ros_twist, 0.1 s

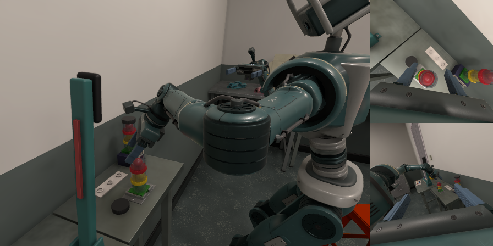R 346 -98 1163, 5 100 -7, 100 -5 -1, 110. L 422 449 981, 47 32 -82, 72 -68 15, 68. Base. Camera -34 788 1301, 56 -74 -38, -79 -62 4

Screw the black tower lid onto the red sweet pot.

right_twist: {linear: {x: 0.000, y: 0.000, z: 0.000}, angular: {x: 0.00, y: 0.00, z: 0.00}}
right_gripper: {position: 0.110}
left_twist: {linear: {x: -0.002, y: 0.116, z: -0.116}, angular: {x: -1.17, y: 0.44, z: 1.49}}
left_gripper: {position: 0.075}
cmd_vel: {linear: {x: 0.000, y: 0.000}, angular: {z: 0.00}}
